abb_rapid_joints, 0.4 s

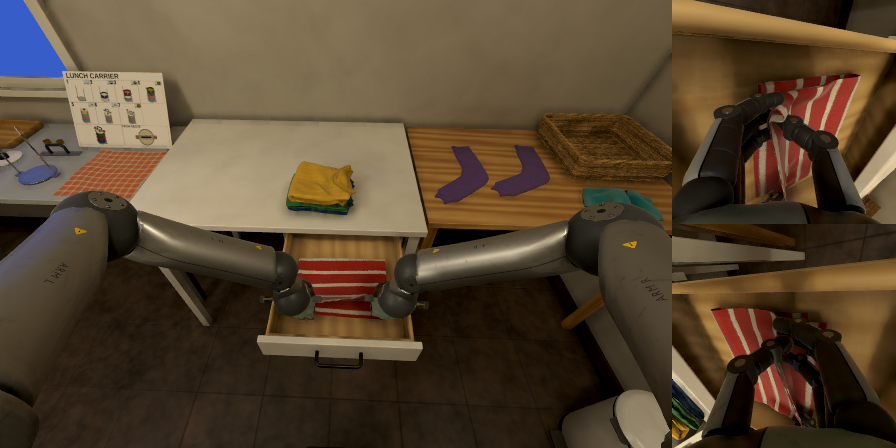R joints 78 23 -124 96 -40 -40 -22, 545 -113 754, 46 1 -89, -89 4 -46, 0, tips 0 -2 145, 23 -3 143, 0 15 148, -23 0 145. L joints 78 21 -125 95 -41 -40 -24, 545 103 752, 46 0 -89, 89 -2 46, 0, tips 0 -3 143, 23 -9 145, 0 -20 148, -23 -14 145. Torso joints 782. Base. Head 2 47. Camera 136 2 1508, 68 2 -73, 3 -100 0
T_ROB_R: MoveAbsJ [78.1,23.3,-124.3,96.0,-40.2,-40.3,-22.2], vmax, fine, tool0;
T_ROB_R: g_MoveTo 0.0;
T_ROB_R: Set_thumb [0.0,-2.0,145.1];
T_ROB_R: Set_index [23.0,-2.8,143.4];
T_ROB_R: Set_middle [0.0,15.4,148.3];
T_ROB_R: Set_ring [-23.0,0.2,145.0];
T_ROB_L: MoveAbsJ [78.0,21.1,-124.8,94.9,-40.9,-40.5,-24.0], vmax, fine, tool0;
T_ROB_L: g_MoveTo 0.0;
T_ROB_L: Set_thumb [0.0,-3.0,142.7];
T_ROB_L: Set_index [23.0,-9.2,145.5];
T_ROB_L: Set_middle [0.0,-19.8,147.8];
T_ROB_L: Set_ring [-23.0,-13.6,144.7];
Set_torso [782.2];
Set_base [0.0,0.0,0.0];
Set_head [1.7,46.9];

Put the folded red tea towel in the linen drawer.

T_ROB_R: MoveAbsJ [77.4,23.6,-125.3,97.2,-38.5,-42.9,-22.5], vmax, fine, tool0;
T_ROB_R: Set_thumb [0.0,12.4,137.1];
T_ROB_R: Set_index [23.0,-3.1,143.2];
T_ROB_R: Set_middle [0.0,0.8,143.1];
T_ROB_R: Set_ring [-23.0,-3.3,142.9];
T_ROB_L: MoveAbsJ [77.3,21.4,-125.3,95.7,-39.4,-41.9,-24.2], vmax, fine, tool0;
T_ROB_L: g_MoveTo 0.5;
T_ROB_L: Set_thumb [0.0,-11.7,137.7];
T_ROB_L: Set_index [23.0,-5.7,144.4];
T_ROB_L: Set_middle [0.0,-6.8,143.8];
T_ROB_L: Set_ring [-23.0,-12.2,145.0];
Set_base [0.1,0.1,0.0];
